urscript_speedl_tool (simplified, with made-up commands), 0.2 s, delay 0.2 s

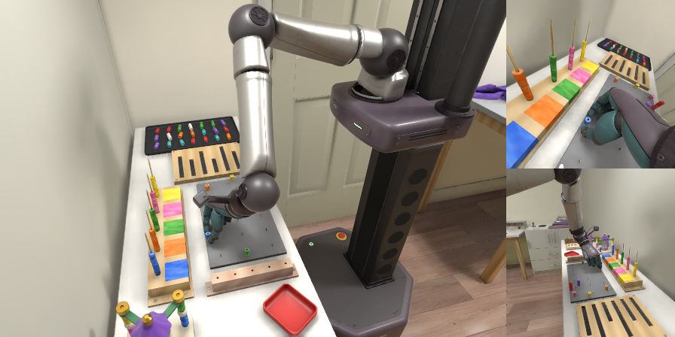R -115 594 550, -31 94 -13, -39 0 92, 12, tips 15 28 125, 15 66 126, 6 44 75, -10 40 66, -22 39 59. Base. Camera 611, -1 59 81, 100 1 0

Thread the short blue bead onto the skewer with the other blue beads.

speedl(in_tool([0.000, 0.000, 0.000, 0.00, 0.00, 0.00]), a=5)
rq_move(247)
set_thumb([0.000, 0.031, 0.000])
set_index([0.006, -0.033, 0.000])
set_middle([0.000, 0.000, 0.000])
set_ring([0.000, 0.000, 0.000])
set_little([0.000, 0.000, 0.000])
set_base([0.000, 0.000, 0.00])
